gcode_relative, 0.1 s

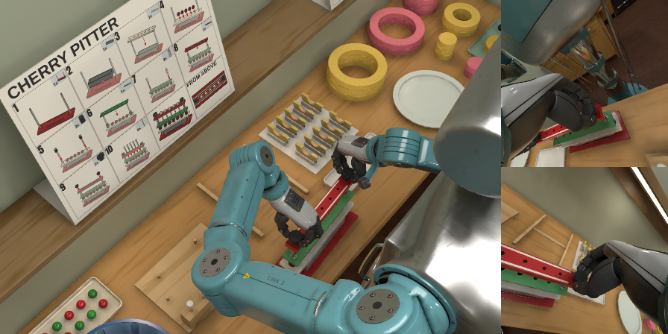R 337 -189 181, 0 0 -100, 96 -27 0, 21, tips 15 28 124, 25 64 125, 6 65 126. L 325 14 181, 0 0 -100, 95 32 0, 22, tips 15 -27 124, 24 -64 126, 6 -64 125. Base. Camera -44 588 1383, 38 -44 -82, -76 -65 0

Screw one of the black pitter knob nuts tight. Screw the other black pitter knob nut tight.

T1 G91 G1 X0.0 Y0.0 Z0.0 A0.0 B0.0 C0.0 S6.6
T1 M100 (thumb) 0.3 -4.6 1.8
T1 M100 (index) -0.2 2.7 0.8
T1 M100 (middle) 0.5 2.0 1.0
T2 G91 G1 X0.0 Y0.0 Z0.0 A0.0 B0.0 C0.0 S6.8
T2 M100 (thumb) -1.0 2.0 0.1
T2 M100 (index) 0.7 -2.1 0.0
T2 M100 (middle) 0.0 -1.0 0.0
